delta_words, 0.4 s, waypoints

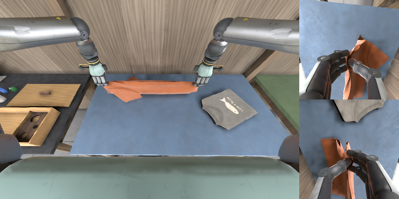R 309 472 458, 1 100 0, -1 0 -100, 1, tips 0 -4 141, 23 3 143, 0 14 147, -23 4 144. L -294 470 462, -1 100 0, 0 0 100, 3, tips 0 7 142, 23 -9 145, 0 -13 146, -23 -9 145. Base. Head 0 55. Camera 1540, 0 82 57, 100 0 0

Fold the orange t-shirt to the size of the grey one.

R left 1 down 19 near 33 tipaway 0 close 1t500517490i500495498m500483493r500496498 L down 18 near 33 tipaway 0 close 3t500483491i500508497m500514495r500508497 B500500500 E499500
